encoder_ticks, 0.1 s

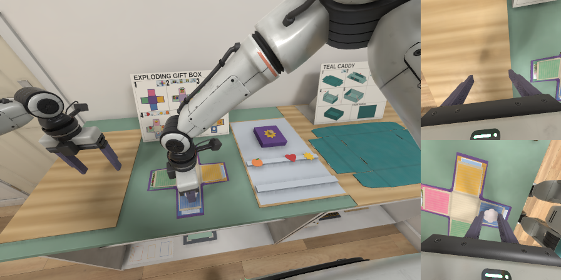R joints 123 -6 -135 102 126 -44 164, 377 11 45, 1 0 -100, -100 -7 0, 40. L joints 85 53 -88 89 87 -88 34, 507 314 72, 0 0 -100, -4 -100 0, 104. Torso joints 384. Base. Head -10 45. Camera 150 -14 505, 70 -12 -71, -17 -98 0
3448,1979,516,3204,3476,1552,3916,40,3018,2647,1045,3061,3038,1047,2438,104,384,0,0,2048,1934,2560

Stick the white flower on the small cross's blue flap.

3434,2004,547,3204,3446,1517,3734,34,3009,2649,1043,3062,3033,1057,2438,104,383,0,0,2048,1934,2560
